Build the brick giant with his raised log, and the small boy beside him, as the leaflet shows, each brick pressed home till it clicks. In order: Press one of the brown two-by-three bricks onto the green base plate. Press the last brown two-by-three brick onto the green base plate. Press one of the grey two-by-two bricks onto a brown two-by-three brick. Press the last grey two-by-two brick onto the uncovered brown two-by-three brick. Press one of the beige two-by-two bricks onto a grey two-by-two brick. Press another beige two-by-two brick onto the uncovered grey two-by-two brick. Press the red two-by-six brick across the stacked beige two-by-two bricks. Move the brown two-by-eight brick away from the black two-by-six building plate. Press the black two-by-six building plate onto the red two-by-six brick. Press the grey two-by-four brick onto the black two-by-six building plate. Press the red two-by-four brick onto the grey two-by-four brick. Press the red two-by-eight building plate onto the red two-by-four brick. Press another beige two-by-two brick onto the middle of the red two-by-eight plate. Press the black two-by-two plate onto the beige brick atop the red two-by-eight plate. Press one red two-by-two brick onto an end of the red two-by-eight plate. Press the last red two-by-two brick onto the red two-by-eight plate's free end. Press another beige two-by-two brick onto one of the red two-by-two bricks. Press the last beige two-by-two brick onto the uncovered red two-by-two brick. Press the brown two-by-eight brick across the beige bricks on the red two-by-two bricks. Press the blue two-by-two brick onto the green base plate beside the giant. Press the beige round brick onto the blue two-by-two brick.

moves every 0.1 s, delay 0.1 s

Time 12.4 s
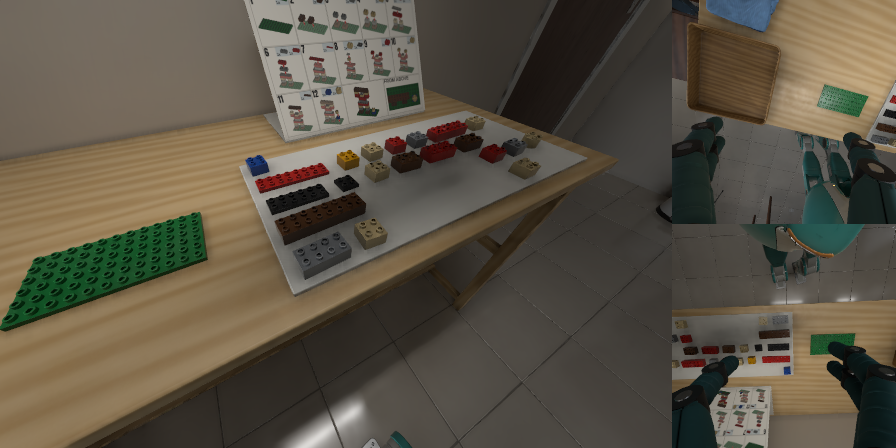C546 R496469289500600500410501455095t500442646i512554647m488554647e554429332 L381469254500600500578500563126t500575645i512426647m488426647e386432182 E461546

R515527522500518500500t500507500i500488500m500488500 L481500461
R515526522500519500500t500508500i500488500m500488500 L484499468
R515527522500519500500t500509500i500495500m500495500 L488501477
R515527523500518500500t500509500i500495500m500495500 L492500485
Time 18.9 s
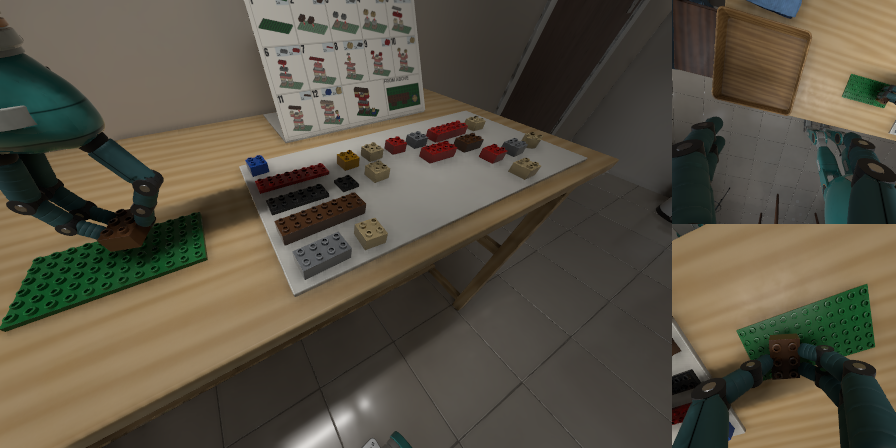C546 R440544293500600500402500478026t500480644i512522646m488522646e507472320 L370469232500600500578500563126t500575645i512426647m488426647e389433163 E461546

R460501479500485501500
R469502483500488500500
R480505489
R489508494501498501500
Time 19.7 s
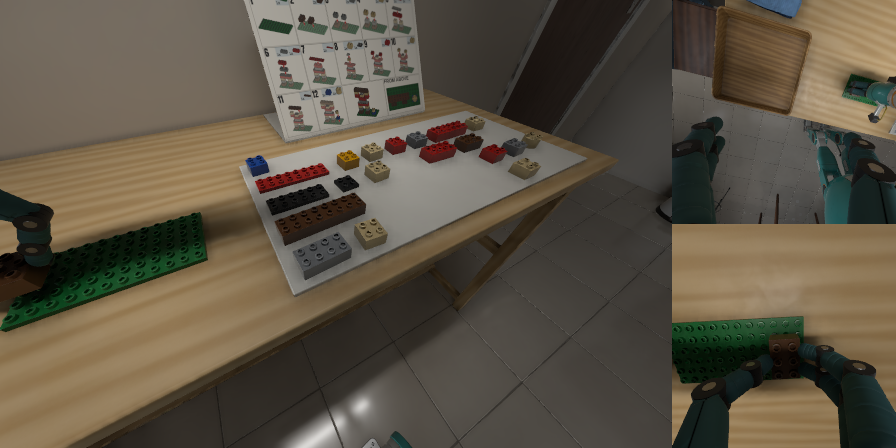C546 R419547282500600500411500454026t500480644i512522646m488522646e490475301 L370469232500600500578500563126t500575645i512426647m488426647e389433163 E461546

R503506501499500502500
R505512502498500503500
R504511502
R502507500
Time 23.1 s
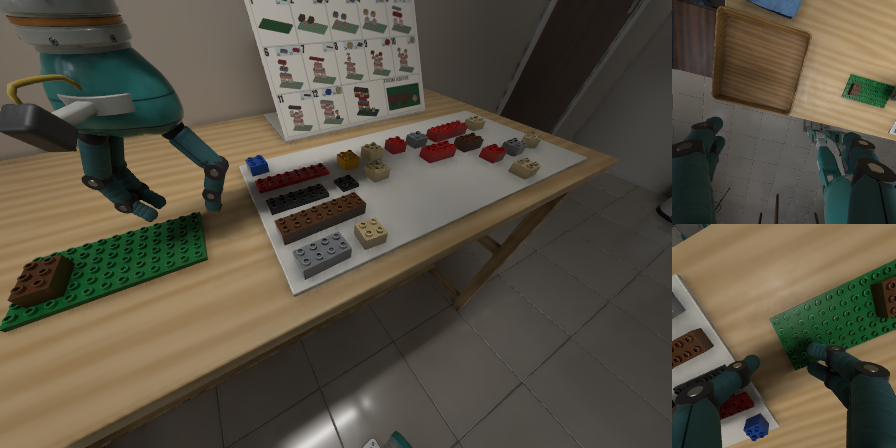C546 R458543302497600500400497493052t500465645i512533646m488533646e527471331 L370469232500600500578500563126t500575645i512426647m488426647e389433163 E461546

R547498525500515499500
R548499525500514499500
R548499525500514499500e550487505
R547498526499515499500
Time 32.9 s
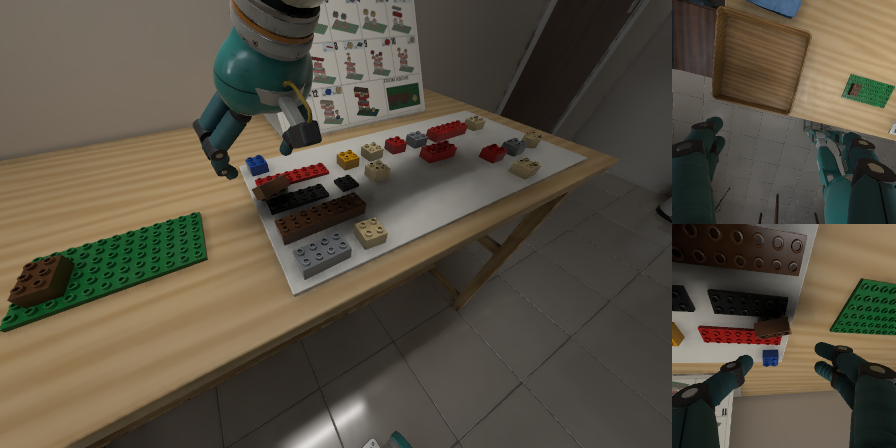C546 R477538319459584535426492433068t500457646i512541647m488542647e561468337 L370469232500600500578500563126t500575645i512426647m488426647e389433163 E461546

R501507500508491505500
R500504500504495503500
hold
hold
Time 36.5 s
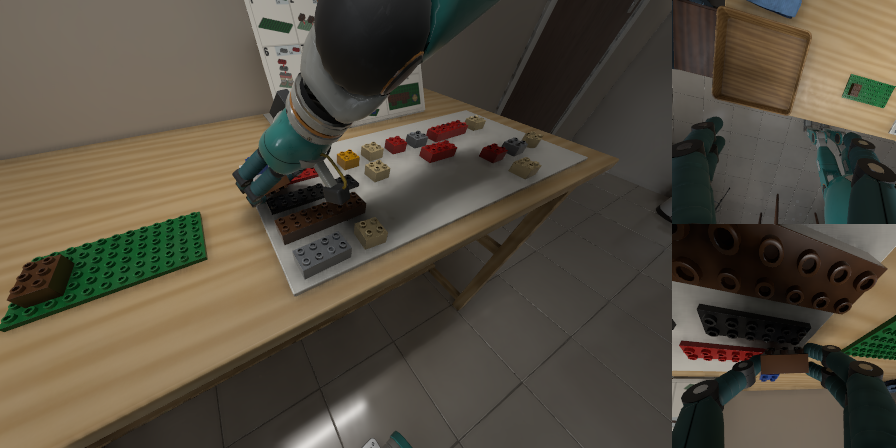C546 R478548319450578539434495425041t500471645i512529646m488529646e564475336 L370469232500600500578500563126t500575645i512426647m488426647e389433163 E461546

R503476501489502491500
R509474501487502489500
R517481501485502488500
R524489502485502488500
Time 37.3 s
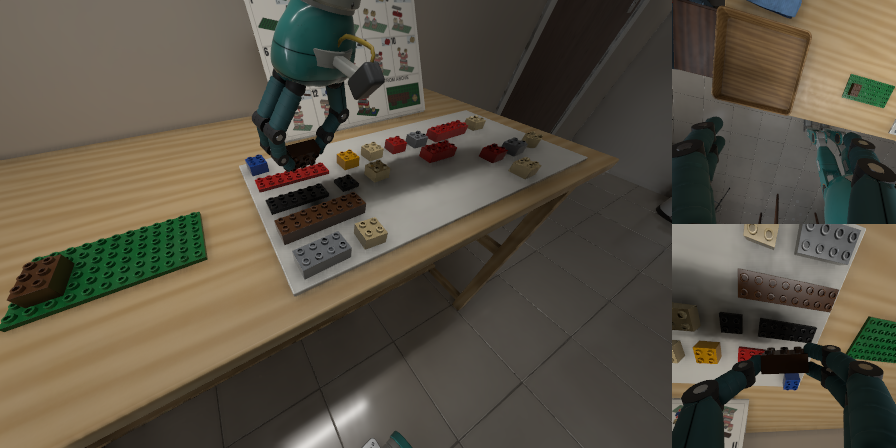C546 R494537320481598505426489433041t500471645i512529646m488529646e573453335 L370469232500600500578500563126t500575645i512426647m488426647e389433163 E461546

R529500502485503488500
R529501502485503487500e506494498
R528501502485502487500
R528501502485502488500
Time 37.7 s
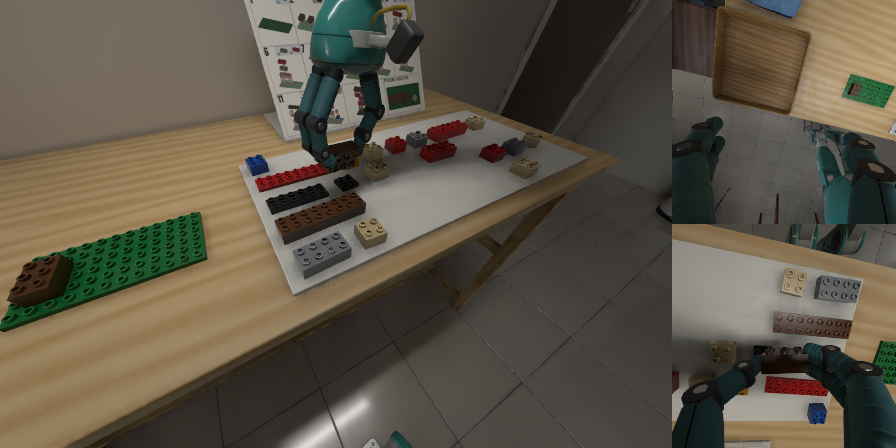C546 R506537320497599486422489438041t500471645i512529646m488529646e576451334 L370469232500600500578500563126t500575645i512426647m488426647e389433163 E461546

R529501502485503488500
R530501502485503488500
R529502502485502488500
R529502502485502488500
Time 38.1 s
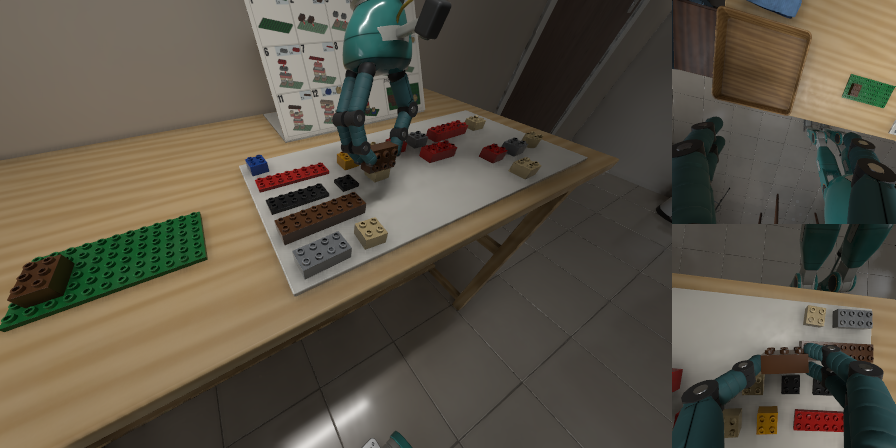C546 R521537321515591461418489444041t500471645i512529646m488529646e578453334 L370469232500600500578500563126t500575645i512426647m488426647e389433163 E461546

R529502502486502487500
R530502502486502487500
R529503502485502488500
R528505501485502488500
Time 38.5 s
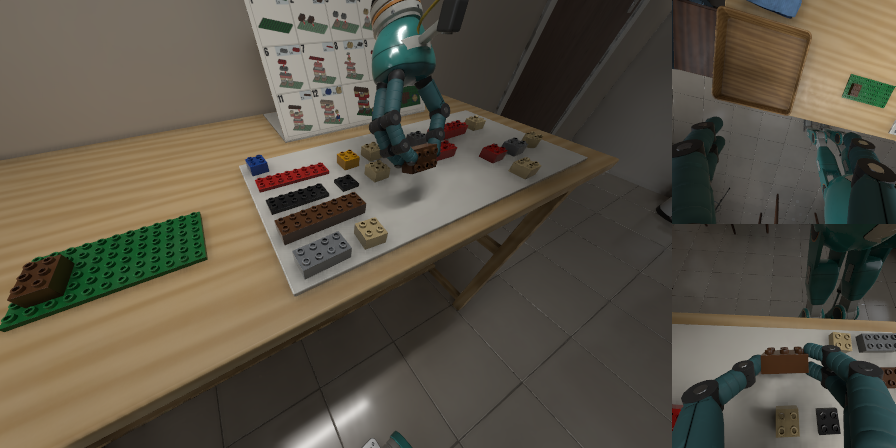C546 R532537321527578444415493448041t500471645i512529646m488529646e578456334 L370469232500600500578500563126t500575645i512426647m488426647e389433163 E461546

R524512501486502488500e488516503
R519519501486502488500e481522504
R511522501487502489500
R504521501489502490500
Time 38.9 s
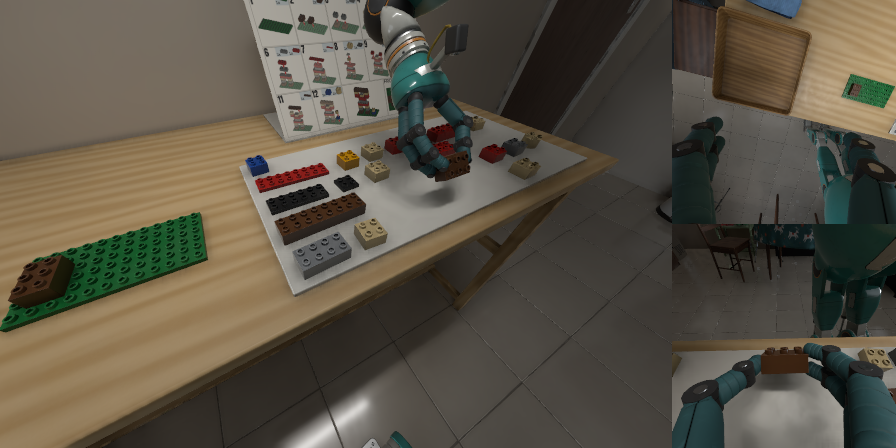C546 R543541321537557427412497453041t500471645i512529646m488529646e573463335 L370469232500600500578500563126t500575645i512426647m488426647e389433163 E461546

R500514500494501494500
R500509499
R500504500
hold
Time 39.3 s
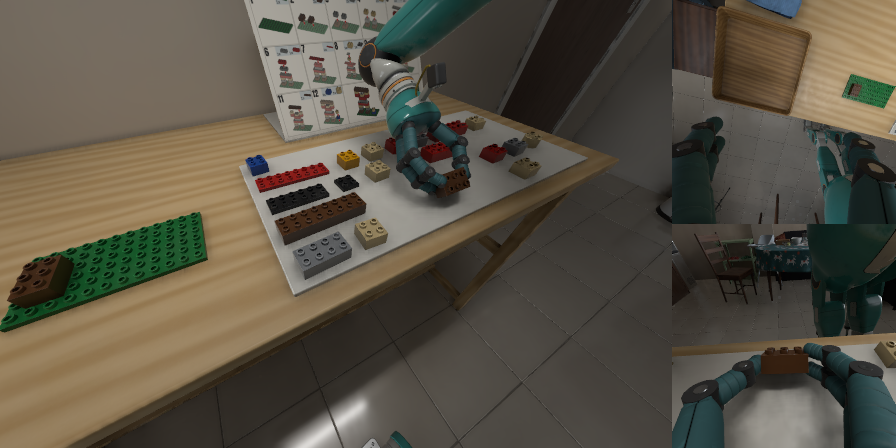C546 R544548321540545421411500455041t500471645i512529646m488529646e567472336 L370469232500600500578500563126t500575645i512426647m488426647e389433163 E461546

hold
R500500500
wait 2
R500502500
R500504500
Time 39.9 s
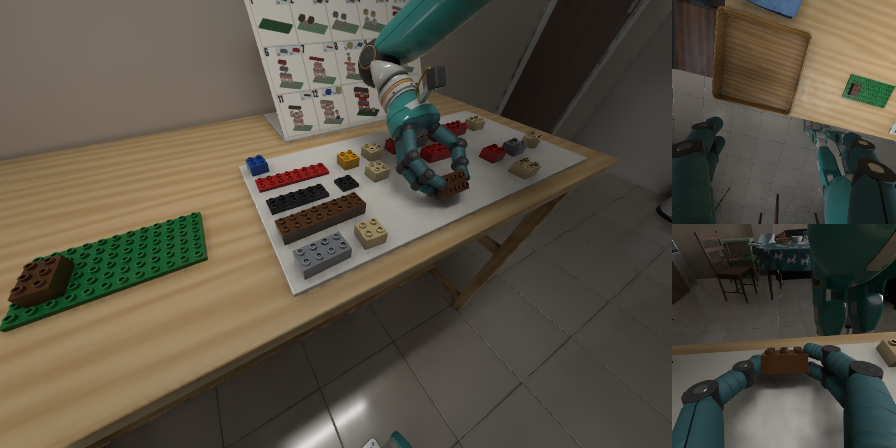C546 R544548321541546421411500454041t500471645i512529646m488529646e566472336 L370469232500600500578500563126t500575645i512426647m488426647e389433163 E461546

R500505500
R500505500
R500504500
R500504500
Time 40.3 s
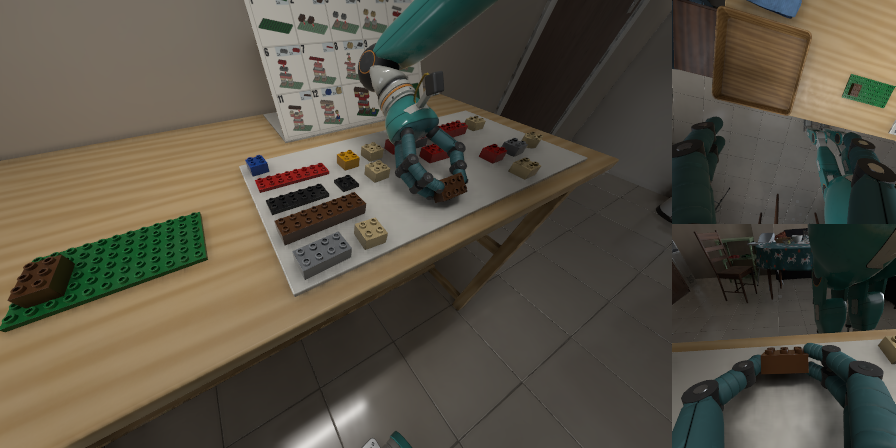C546 R544550321541546421411500454041t500471645i512529646m488529646e566474336 L370469232500600500578500563126t500575645i512426647m488426647e389433163 E461546

R500504500
R500503500
R500499500
R500499499
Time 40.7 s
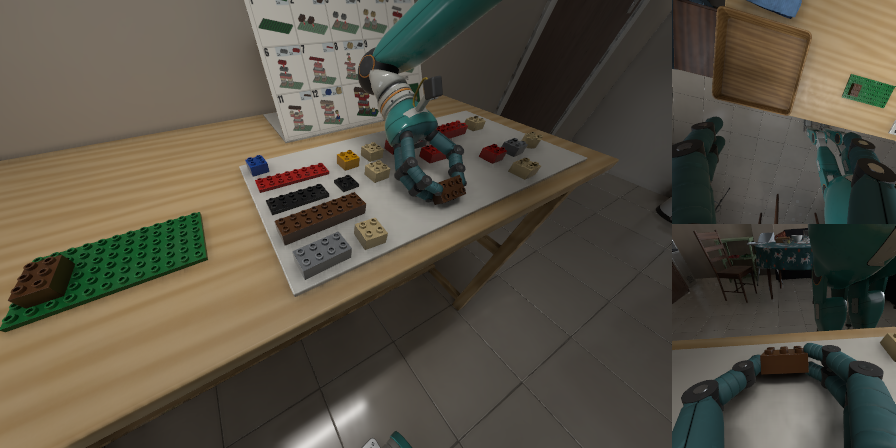C546 R544551321540546421411500455041t500471645i512529646m488529646e565475335 L370469232500600500578500563126t500575645i512426647m488426647e389433163 E461546

hold
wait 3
Rt500515496i500488497m500488497
Rt500499500i500499500m500499500
Rt500499500i500501500m500501500
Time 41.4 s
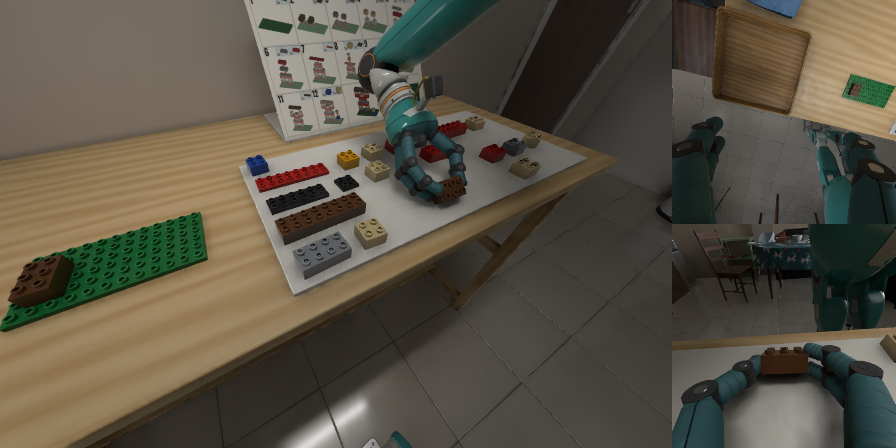C546 R544551321541546421411500455041t500471645i512529647m488529646e566474335 L370469232500600500578500563126t500575645i512426647m488426647e389433163 E461546

Rt500498500i500503500m500503500
Rt500498500i500504500m500504500
Rt500493500i500508500m500508500
Rt500490500i500509500m500509500
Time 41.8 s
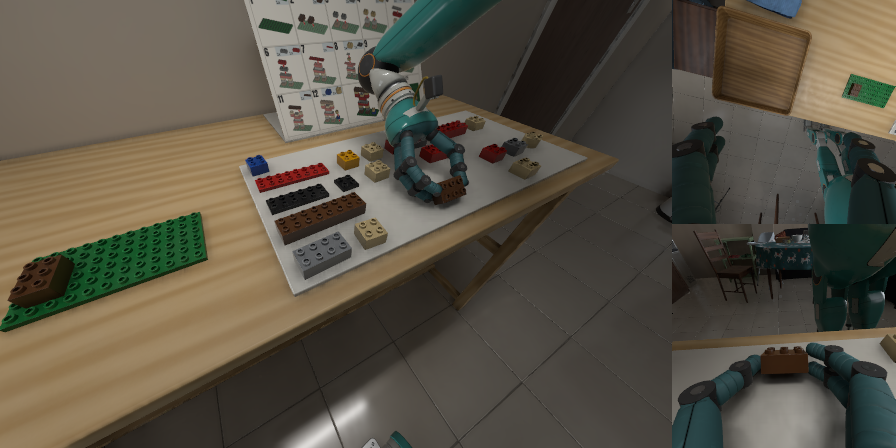C546 R544551321541546421411500455049t500467645i512533647m488533647e566474335 L370469232500600500578500563126t500575645i512426647m488426647e389433163 E461546

hold
hold
hold
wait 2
R500494500t500502500i500498500m500498500
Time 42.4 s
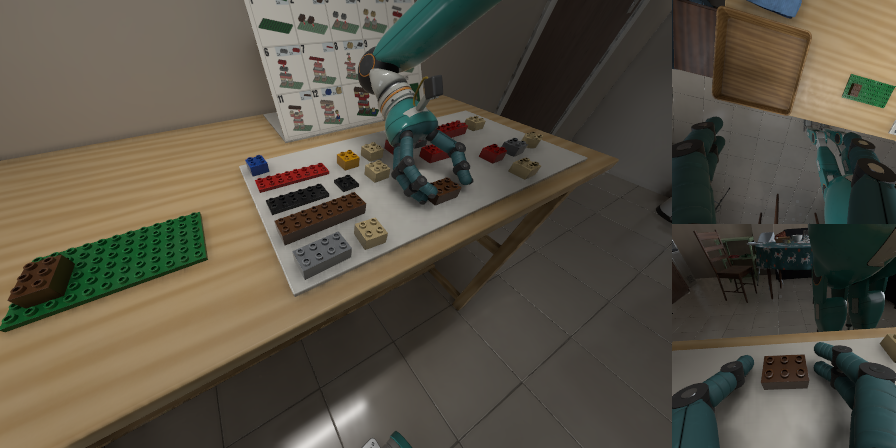C546 R544551321541546421411500455066t500458645i512541647m488541647e566474335 L370469232500600500578500563126t500575645i512426647m488426647e389433163 E461546

R500488500t500510499i500493499m500493499
R500482500t500503500i500498500m500498500
R500481500500501500500t500511499i500492499m500492499
R500486501504506498500t500498501i500500501m500500501
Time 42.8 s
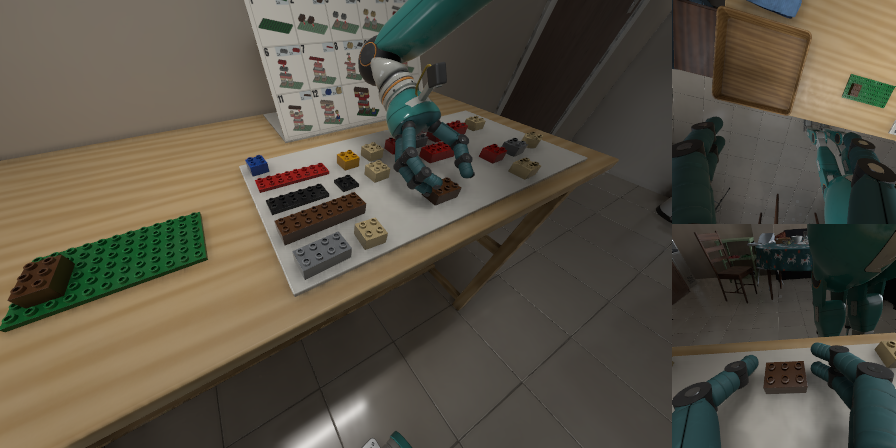C546 R544546321541546421411500455056t500464645i512537646m488537646e568471336 L370469232500600500578500563126t500575645i512426647m488426647e389433163 E461546

R501494501509511497500i500501500
R502498501511514496500
R501498500511515496500m500501500
R500498500511515496500
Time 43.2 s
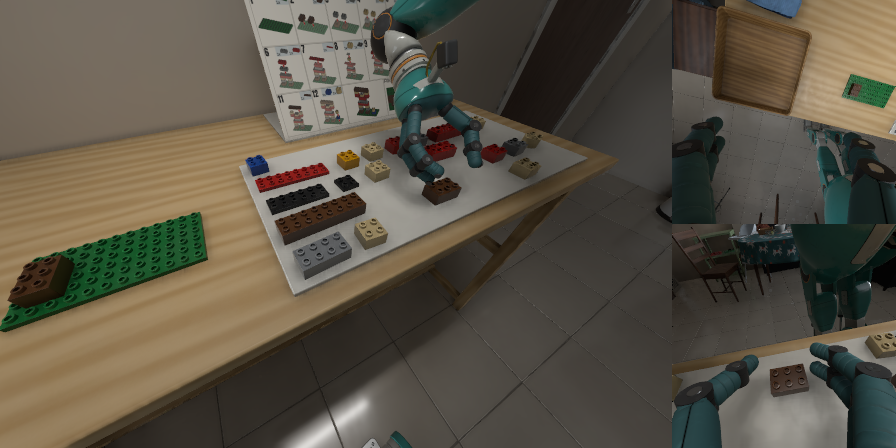C546 R544542321530555422405510471057t500462646i512537646m488537647e577464335 L370469232500600500578500563126t500575645i512426647m488426647e389433163 E461546

R501498500511514497500
R501498501512514497500
R501498501512514496500
R501497500511514496500e516482493
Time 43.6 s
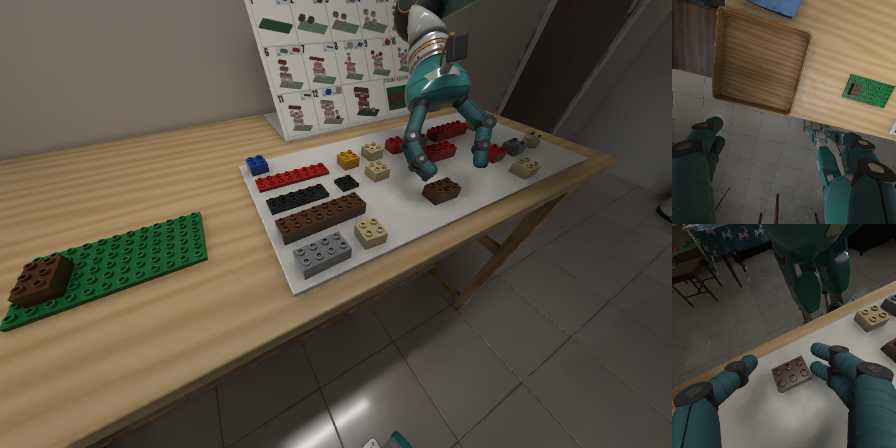C546 R544542321518566427402518492058t500462646i512537646m488537647e583459332 L370469232500600500578500563126t500575645i512426647m488426647e389433163 E461546

R500497500511514497500
R500497500511514497500
R501498500511514496500
R501499500512514496500
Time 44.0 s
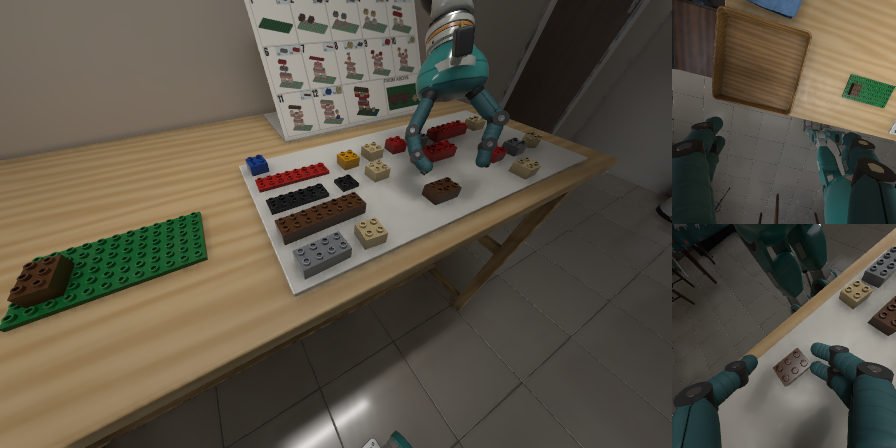C546 R544541322508577436404523516058t500462646i512537646m488537647e591452329 L370469232500600500578500563126t500575645i512426647m488426647e389433163 E461546

R500499500512514497500
R500499500511514497500
R501500500511514496500
R501501499511515496500
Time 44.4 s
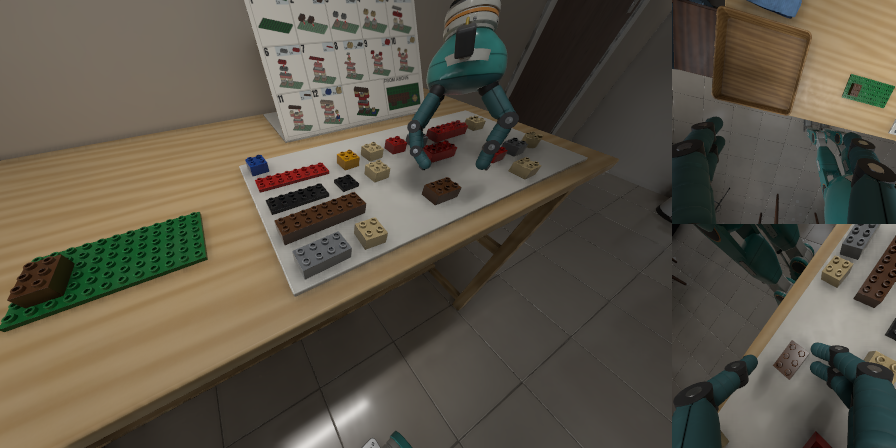C546 R544541322499588452413523543058t500462646i512537646m488537647e599446323 L370469232500600500578500563126t500575645i512426647m488426647e389433163 E461546

R500501498511514497500
R500501499511514496500
R500501499512514496500
R500502499512514496500
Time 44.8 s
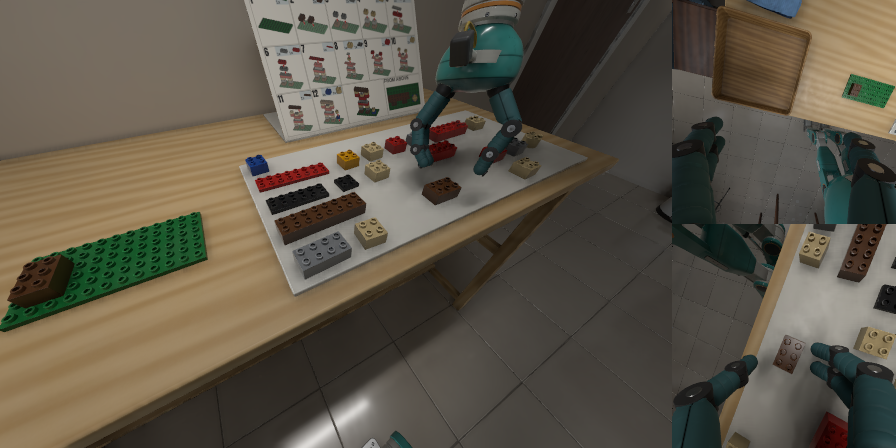C546 R544542322497594466424519562058t500462646i512537646m488537647e603444320 L370469232500600500578500563126t500575645i512426647m488426647e389433163 E461546

R500501499511514497500
R501501498511514497500
R500501498511515496500
R500501499511515496500
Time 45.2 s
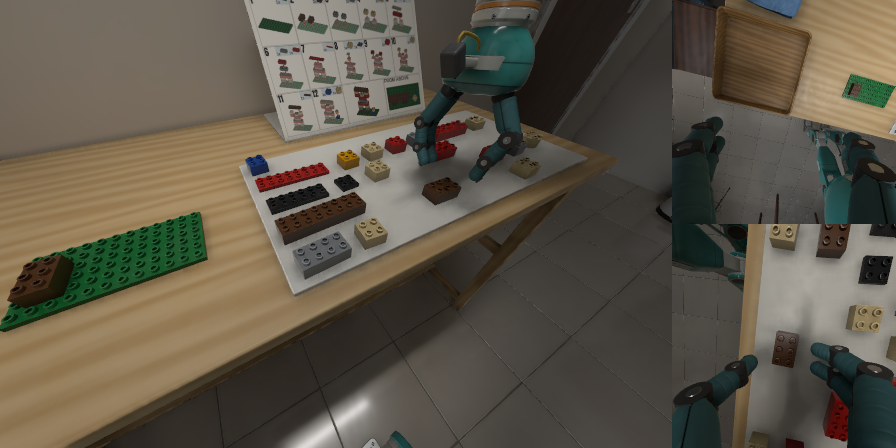C546 R544542322497599487442509581058t500462646i512537646m488537647e605442318 L370469232500600500578500563126t500575645i512426647m488426647e389433163 E461546

R500500499511513496500
R500500499507508498500
hold
hold
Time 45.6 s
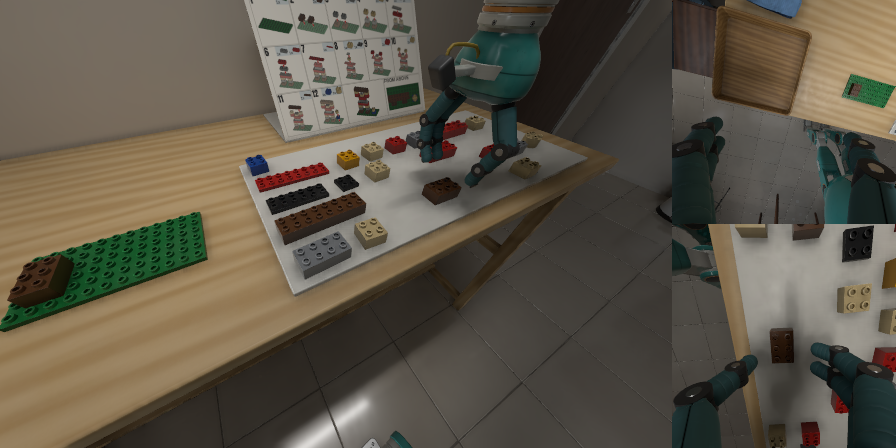C546 R544542322500600500455500590058t500462646i512537646m488537647e605442318 L370469232500600500578500563126t500575645i512426647m488426647e389433163 E461546

R500509499500500499500t500504500i500496500m500496500
R501518498t500505500i500495500m500495500
R501519498t500505500m500495500
R500515500t500506500i500495500m500495500
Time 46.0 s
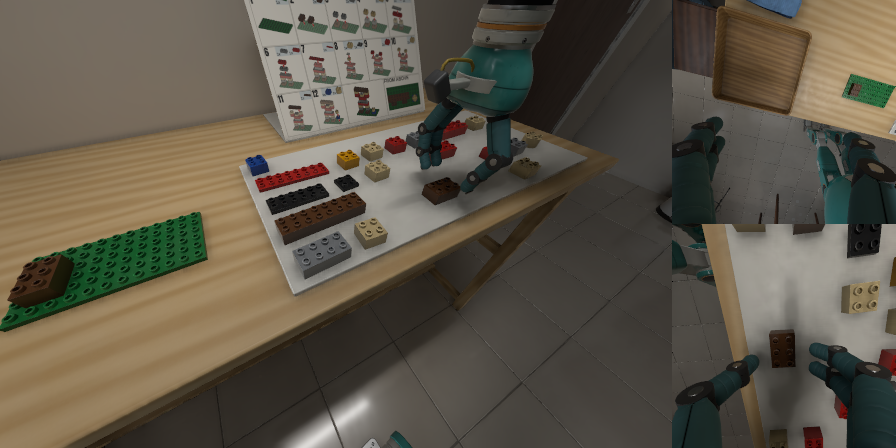C546 R544547321501600500456501590051t500466646i512534646m488533647e603445320 L370469232500600500578500563126t500575645i512426647m488426647e389433163 E461546

R500510500t500506500i500495500m500495500
R500505500t500506500m500495500
Rt500506500i500495500m500494500
Rt500506500i500495500m500494500
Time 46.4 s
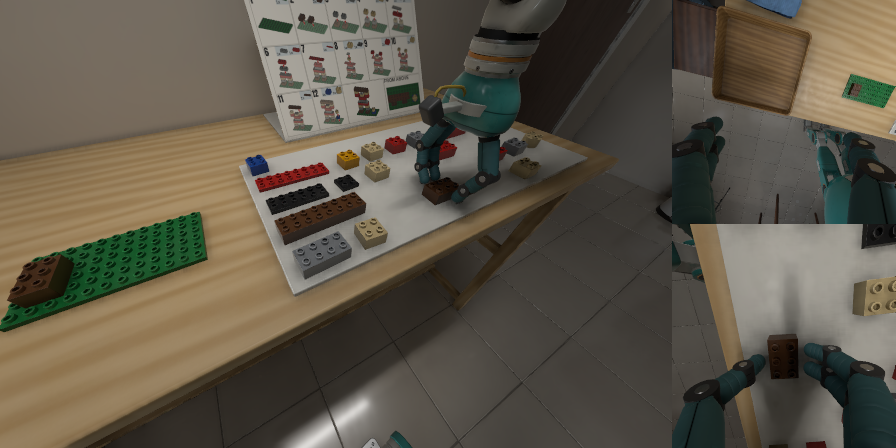C546 R544551321501600500456501590040t500472646i512529646m488529647e602446321 L370469232500600500578500563126t500575645i512426647m488426647e389433163 E461546

Rt500506500i500495500m500494500
Rt500506500i500496501m500494500
Rt500501499i500496500m500499499
Rt500503499i500499500m500498499
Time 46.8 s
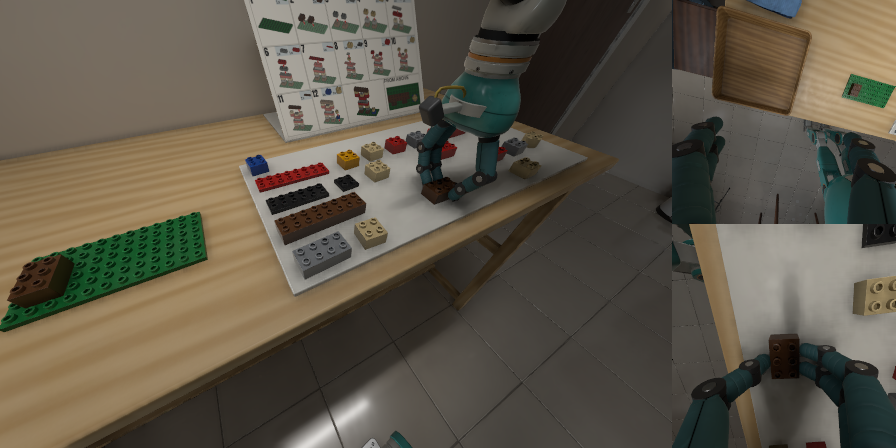C546 R544551321501600500456500590029t500478646i512524647m488523647e602446321 L370469232500600500578500563126t500575645i512426647m488426647e389433163 E461546

R500499500t500513495i500492497m500490497
R500492500t500524490i500484494m500482494
R499483500t500529486i500478492m500476491
R494475498500494500500
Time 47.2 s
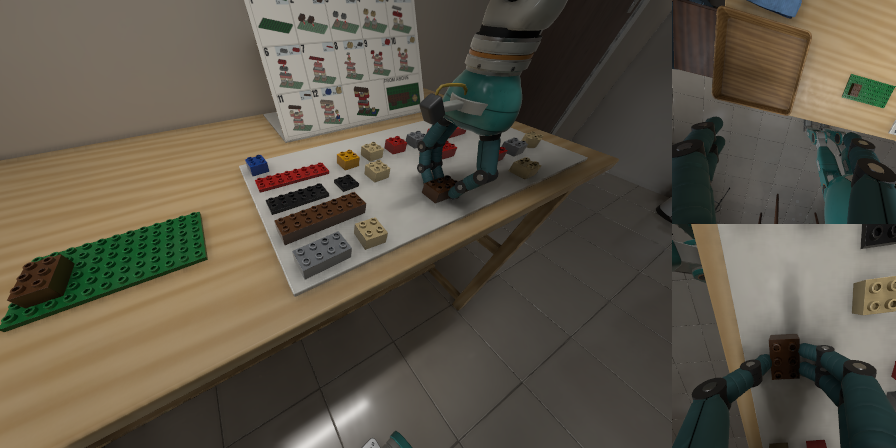C546 R544550321501600500456501590027t500479645i512523646m488523647e603446321 L370469232500600500578500563126t500575645i512426647m488426647e389433163 E461546

R486472496500487500500
R472481492500483500500
R460493488500482500500e467508524
R454499487500482500500
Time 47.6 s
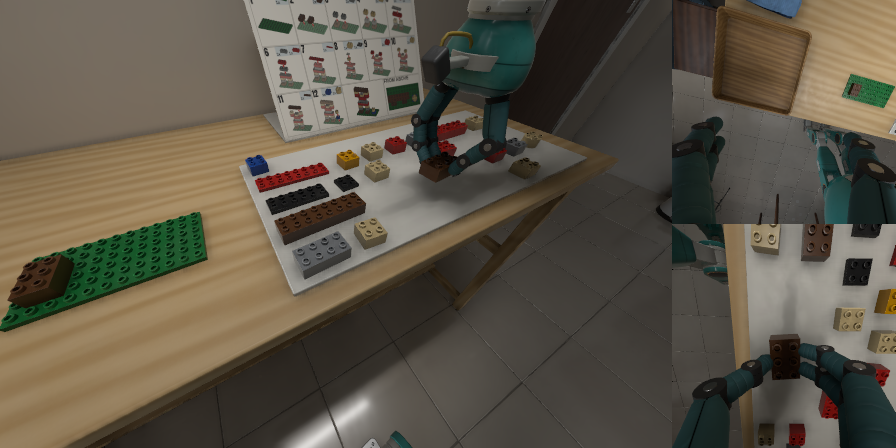C546 R535539318500600500439500579026t500480645i512523646m488522647e597445324 L370469232500600500578500563126t500575645i512426647m488426647e389433163 E461546

R453501488500482500500
R454502486499482500500
R454502486500482500500
R454501486500482500500
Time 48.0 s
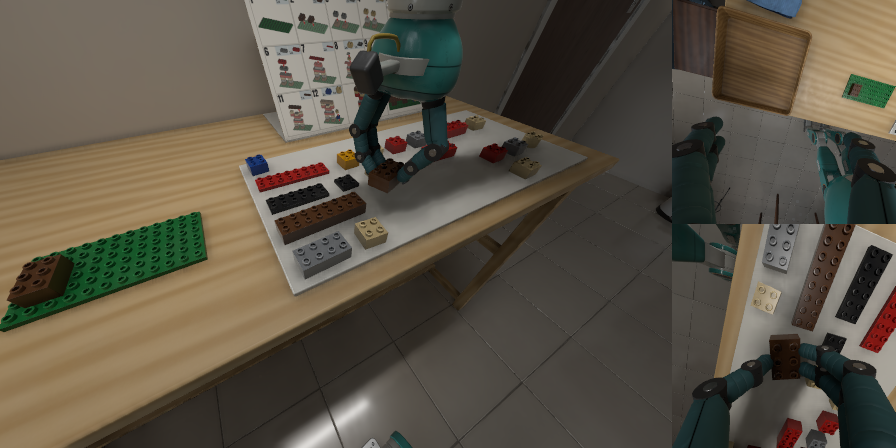C546 R518540313501600500422501562026t500480645i512523646m488522647e582449333 L370469232500600500578500563126t500575645i512426647m488426647e389433163 E461546

R453501487500482501500e447508509
R453502487500482501500
R454502486500482500500
R455502486500482500500
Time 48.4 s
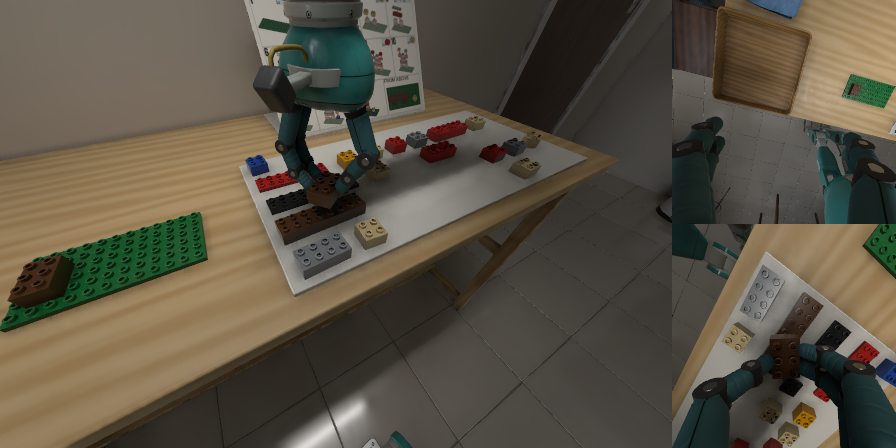C546 R497541308500600500408500538026t500480645i512523646m488522647e559454337 L370469232500600500578500563126t500575645i512426647m488426647e389433163 E461546

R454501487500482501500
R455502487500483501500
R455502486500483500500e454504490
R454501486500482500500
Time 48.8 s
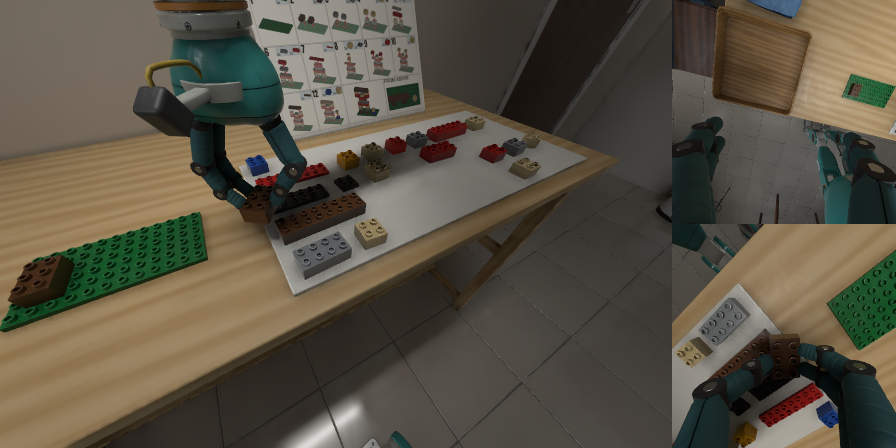C546 R477542302500600500401500512026t500480645i512523646m488522647e538458336 L370469232500600500578500563126t500575645i512426647m488426647e389433163 E461546

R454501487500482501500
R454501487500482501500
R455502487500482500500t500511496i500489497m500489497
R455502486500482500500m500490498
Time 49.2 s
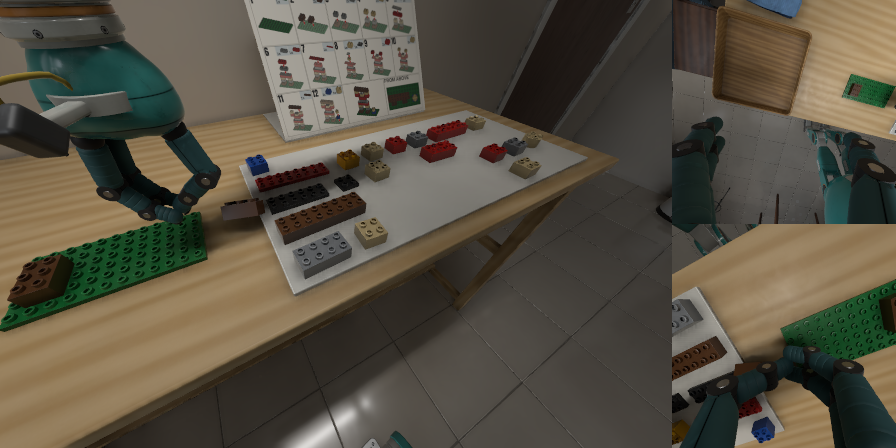C546 R457542296501600499401501484000t500501636i512507641m488506641e519460329 L370469232500600500578500563126t500575645i512426647m488426647e389433163 E461546

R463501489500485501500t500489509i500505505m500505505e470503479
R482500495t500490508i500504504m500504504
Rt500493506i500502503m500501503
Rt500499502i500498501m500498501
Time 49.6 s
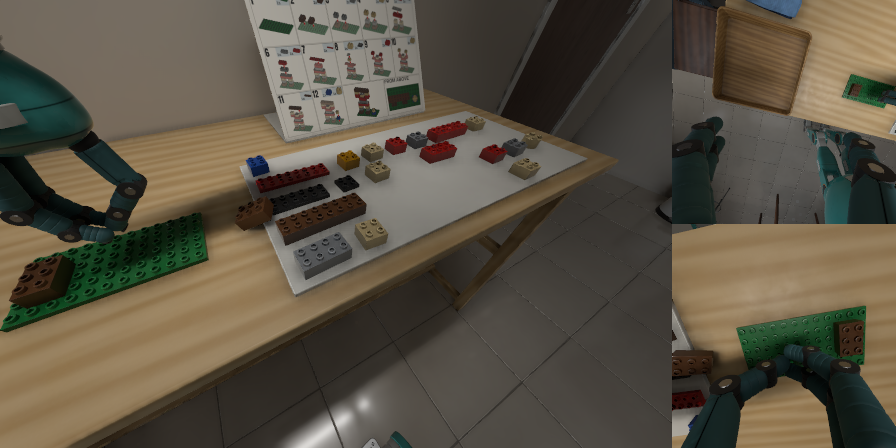C546 R442543292501600499407500465000t500495643i512509645m488508645e506462321 L370469232500600500578500563126t500575645i512426647m488426647e389433163 E461546

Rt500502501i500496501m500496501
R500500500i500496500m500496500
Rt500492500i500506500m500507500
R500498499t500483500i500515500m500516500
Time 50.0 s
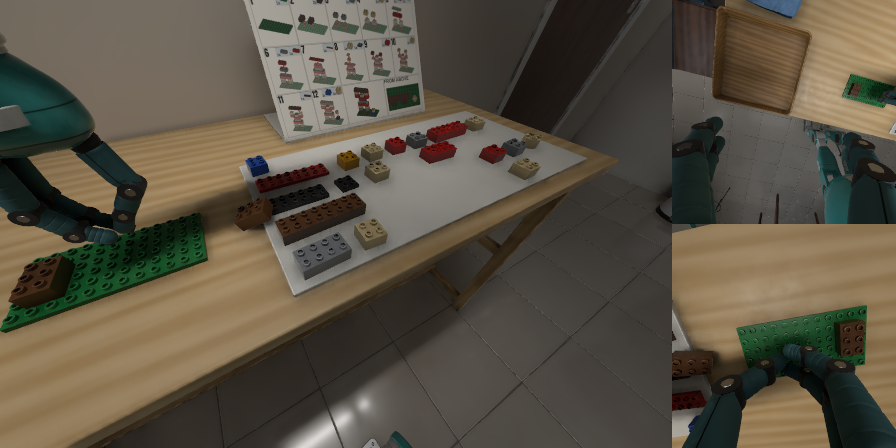C546 R442543292500600499406500465000t500494645i512507647m488506647e507462321 L370469232500600500578500563126t500575645i512426647m488426647e389433163 E461546

R500495499t500476500i500522500m500524500
R500492500t500478500i500522500m500522500
R500491500
R500490500
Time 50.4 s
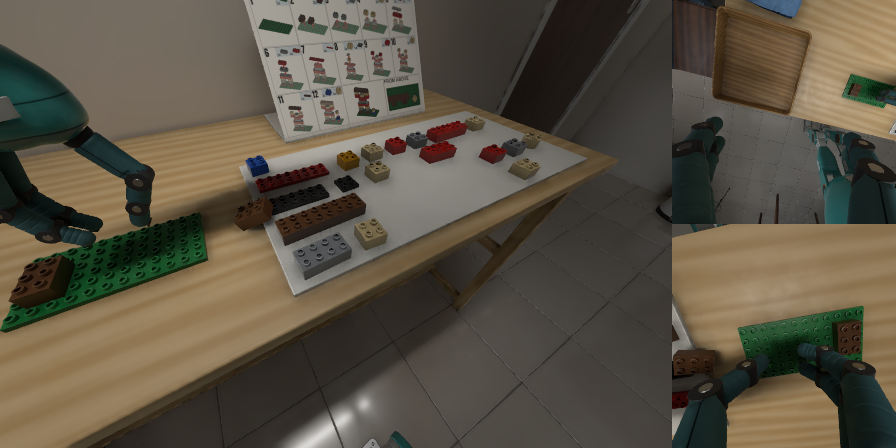C546 R442541292500600499406500465038t500471646i512526647m488527647e507461321 L370469232500600500578500563126t500575645i512426647m488426647e389433163 E461546

R500489499
R500489499
R500489500
R500489500
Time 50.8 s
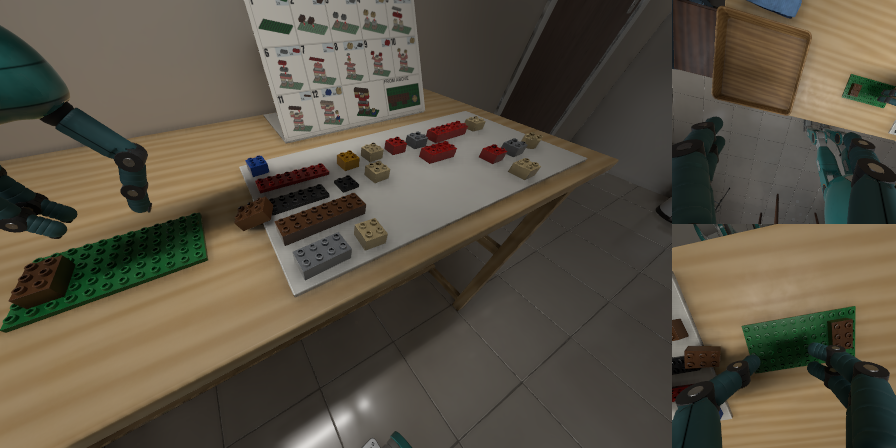C546 R442537291500600499406500465052t500465645i512534647m488534647e507459322 L370469232500600500578500563126t500575645i512426647m488426647e389433163 E461546

R500489500
R500490500
R500492500
R500495500
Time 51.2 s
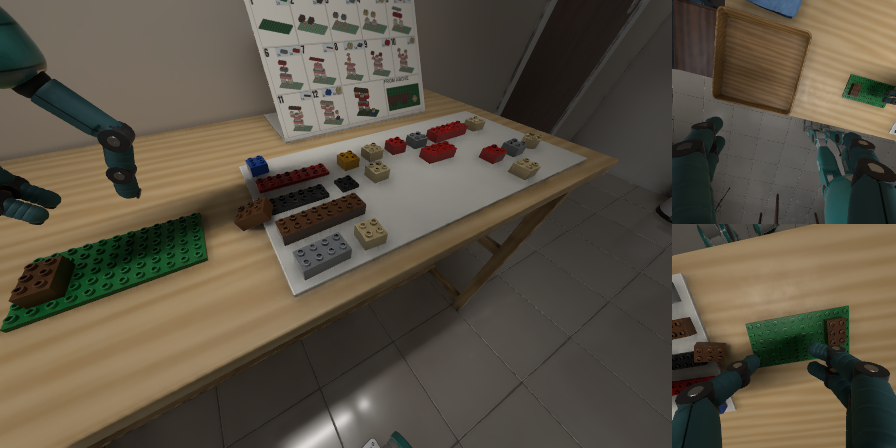C546 R442532292500600499406500465052t500465645i512534647m488534647e508456322 L370469232500600500578500563126t500575645i512426647m488426647e389433163 E461546

R500497500
hold
hold
hold
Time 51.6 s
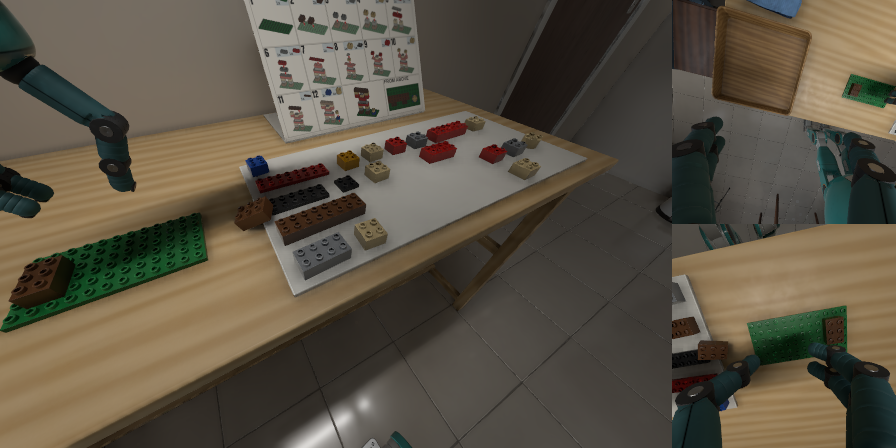C546 R442530292500600499406500465052t500465645i512534647m488534647e508456322 L370469232500600500578500563126t500575645i512426647m488426647e389433163 E461546

R503501502
R505501503500498499500
R508501505498492497500
R510502506497486496500
R511504507497484495500
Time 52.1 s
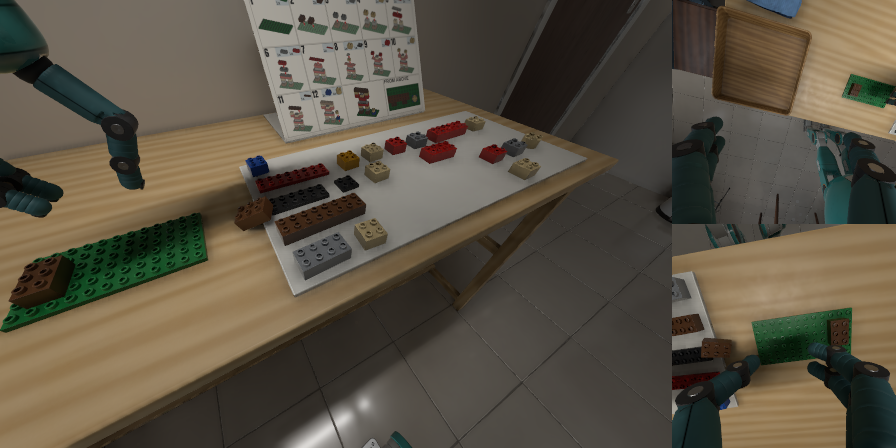C546 R445531293503600498410502457052t500465645i512534647m488534647e510456323 L370469232500600500578500563126t500575645i512426647m488426647e389433163 E461546

R512504508497483495500e504500503
R513504508497483495500
R513504508497483495500 L500500500
R513504508497483495500
